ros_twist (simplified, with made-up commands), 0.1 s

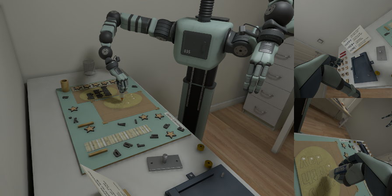R 384 -275 94, 0 0 -100, 10 99 0, 21, tips 12 23 104, 18 56 105, 3 57 106, -10 51 102. L 504 294 347, 0 0 -100, -100 0 0, 81, tips 13 10 103, 18 -89 104, 3 -89 105, -11 -90 102. Base. Camera 1115 298 584, -75 -43 -50, -52 85 5

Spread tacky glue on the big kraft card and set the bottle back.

right_twist: {linear: {x: 0.006, y: -0.005, z: -0.009}, angular: {x: 0.00, y: 0.00, z: 0.00}}
right_gripper: {position: 0.006}
right_thumb: {thumb_x: 0.000, thumb_y: 0.000, thumb_z: 0.000}
right_index: {index_x: 0.000, index_y: 0.000, index_z: 0.000}
right_middle: {middle_x: 0.000, middle_y: 0.000, middle_z: 0.000}
right_ring: {ring_x: 0.000, ring_y: 0.000, ring_z: 0.000}
left_twist: {linear: {x: 0.000, y: 0.000, z: 0.000}, angular: {x: 0.00, y: 0.00, z: 0.00}}
left_gripper: {position: 0.081}
left_thumb: {thumb_x: 0.000, thumb_y: 0.000, thumb_z: 0.000}
left_index: {index_x: 0.000, index_y: 0.000, index_z: 0.000}
left_middle: {middle_x: 0.000, middle_y: 0.000, middle_z: 0.000}
left_ring: {ring_x: 0.000, ring_y: 0.000, ring_z: 0.000}
cmd_vel: {linear: {x: 0.000, y: 0.000}, angular: {z: 0.00}}
